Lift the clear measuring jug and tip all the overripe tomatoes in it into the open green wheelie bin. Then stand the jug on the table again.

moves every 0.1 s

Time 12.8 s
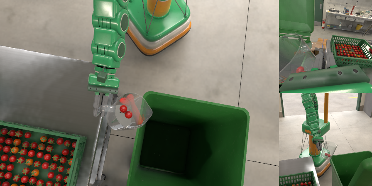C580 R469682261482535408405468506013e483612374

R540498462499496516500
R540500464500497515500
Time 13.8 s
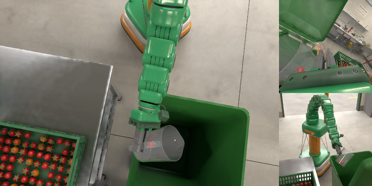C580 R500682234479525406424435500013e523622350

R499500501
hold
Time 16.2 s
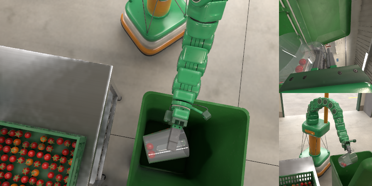C580 R527684235473497404500400503013e552639350

R520495503497498513500
R520496503497498513500
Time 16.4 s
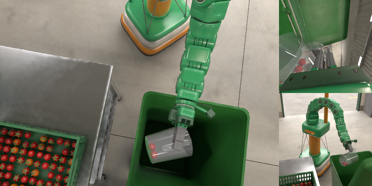C580 R532683236475493403510401505013e555641351

R520497503498498513500
R519497503497498512500
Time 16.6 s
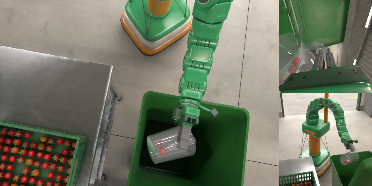C580 R536683236478489403519402506013e557643351

R515498503497499510500
R511499503498499507500
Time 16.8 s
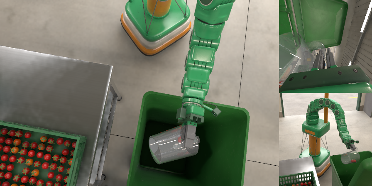C580 R540682237480485403527404509013e559645352

R506499501499499504500
hold
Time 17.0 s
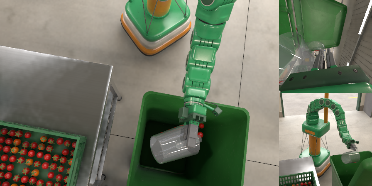C580 R541682237481484403530405510013e560645352

hold
hold
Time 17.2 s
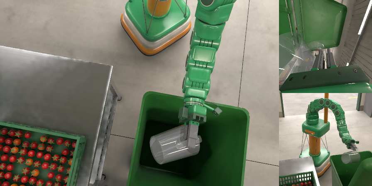C580 R541682237481484403530405510013e560646352

hold
hold
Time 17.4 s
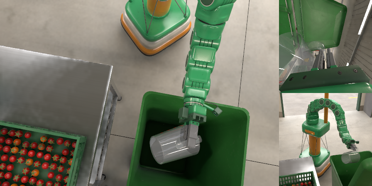C580 R541682237481484403530405510013e560646352

R501498500
hold
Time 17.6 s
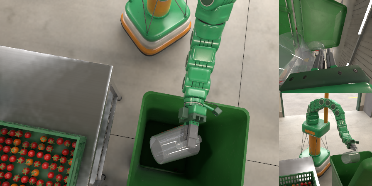C580 R541682237481484403530405510013e560645352

hold
hold
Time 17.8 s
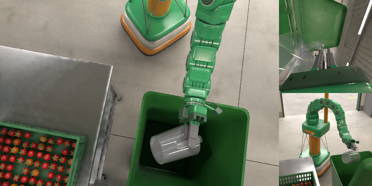C580 R541682237481484403530405510013e560645352

hold
R492498502501501498500
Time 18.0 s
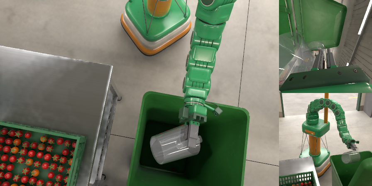C580 R541682237481484403530405510013e560645352

R483497505501502494500
R472496508502503490500
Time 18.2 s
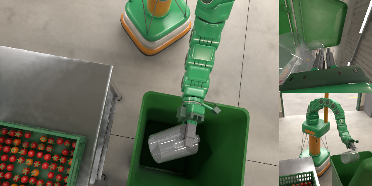C580 R538681238479486403526404509013e559643353

R463496510502504486500
R456496512502505484500
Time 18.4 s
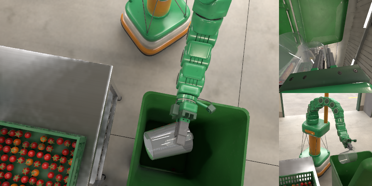C580 R530681240475490404516402506013e556640354

R454496515502506483500
R453497517502506482500
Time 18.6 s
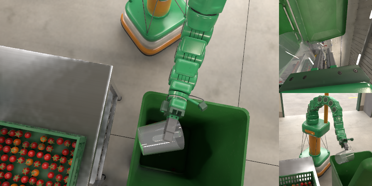C580 R520680243470495405504400504013e552635355

R453498517502505482500
R454497518501505482500
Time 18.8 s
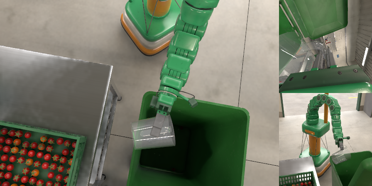C580 R513680246467499405493400503013e546630356

R455494519501505482500e473476510
R456491520500505482500
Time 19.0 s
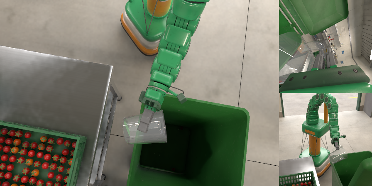C580 R500679251464506407477403503013e540625359

R457490521500504482500
R459489522499504482500
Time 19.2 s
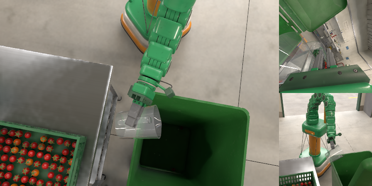C580 R491677256462512408464407503013e532619361

R460488522499504482500
R461491523499504482500
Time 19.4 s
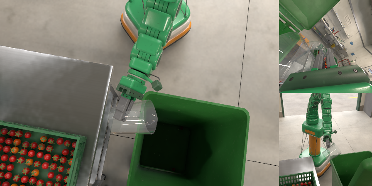C580 R482674260461516409451413505013e523613365

R462494523499504482500
R464494523498504482500e454481523
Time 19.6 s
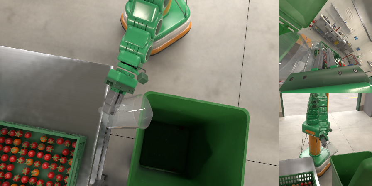C580 R474673266461521410440420507013e513608370

R465494524498504482500e454484526
R465498524498504482500e451489527
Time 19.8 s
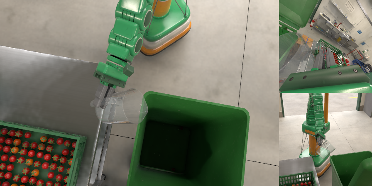C580 R467672271462525411430429510013e503604375

R463502525498504481500e448494529
R463506525498504481500
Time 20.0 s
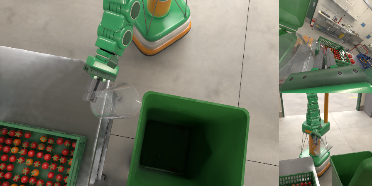C580 R459673276463529412421440514013e491603381

R461508527499505482500
R461511527499505482500
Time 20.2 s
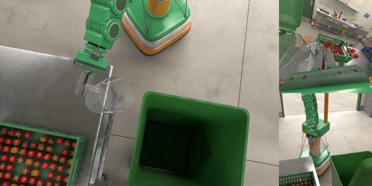C580 R451674281464533413414451517013e480603388

R462515528499505482500
R463518528499506482500
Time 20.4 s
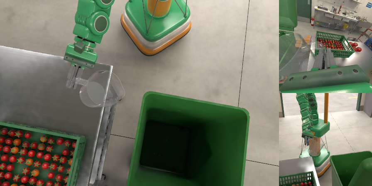C580 R444676286465536414410460520013e469606396

R464519528498506482500
R466521529498506482500e461520533
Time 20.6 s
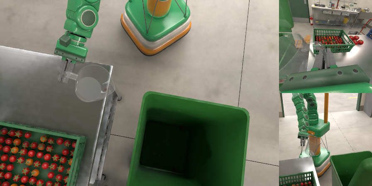C580 R435681293467541415406476525013e459610403

R466523529498506482500e465522532
R464526529498507484500
